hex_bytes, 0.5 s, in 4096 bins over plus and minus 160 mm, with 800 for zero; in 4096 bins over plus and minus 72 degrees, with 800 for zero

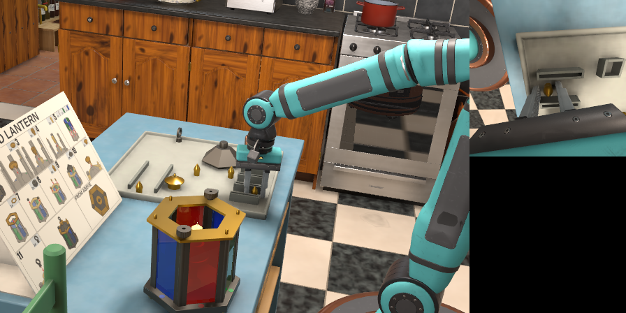R 112 705 1420, 0 100 0, -100 0 0, 31. Camera 731, 3 39 92, 100 -8 0

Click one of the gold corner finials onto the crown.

8018057CA800800800FFF
